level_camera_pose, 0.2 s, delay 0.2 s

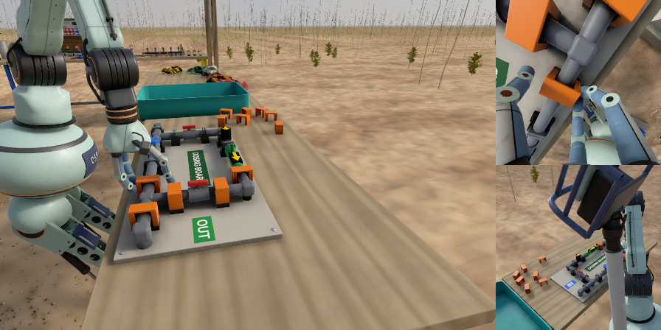R -260 325 580, -1 100 0, -98 -1 -22, 49, tips 0 -79 146, 9 4 148, -8 4 147. Base. Camera 1197, 0 43 90, 100 1 0
R435581395499600500402499478049t500500500i500500500m500500500 B500500500

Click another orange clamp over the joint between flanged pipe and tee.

R435572397499600500403499476053i500505497m499503500
